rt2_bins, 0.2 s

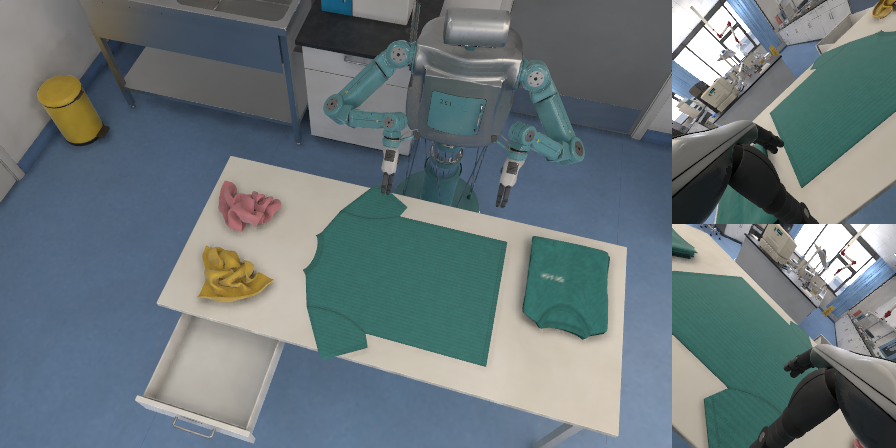R 428 -184 993, 0 0 -100, 100 0 0, 96, tips 15 -12 123, 21 106 124, 4 106 125. L 410 213 1027, 0 0 -100, -100 0 0, 96, tips 15 12 123, 21 -106 124, 4 -106 125. Base. Camera 1642 -15 2678, -50 -16 -85, -26 97 -3

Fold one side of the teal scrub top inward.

0 128 128 128 128 128 128 0 128 128 128 128 128 128 128 128 128 128 128 128 128 128 128 0 128 128 128 128 128 128 128 128 128 108 153 123
